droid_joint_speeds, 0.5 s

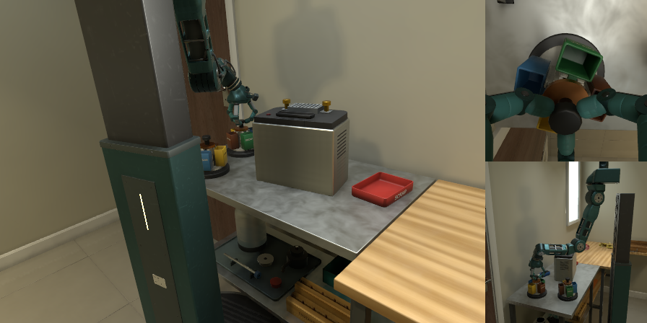R joints -27 14 83 -37 -82 -111, 473 128 120, 0 1 -100, -74 67 1, 27, tips 0 -22 135, 18 10 135, -19 11 136. Torso joints 841. Base. Camera -628 -611 470, 77 52 -36, 53 -84 -9

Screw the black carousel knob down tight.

[0.03, 0.36, -0.57, 0.06, -0.84, 1.40, 0.84, 0.000, -0.010, 0.004, 0.006, 0.006, 0.004, -0.012, 0.008, 0.008, 0.000, 0.000, 0.000, 0.000]
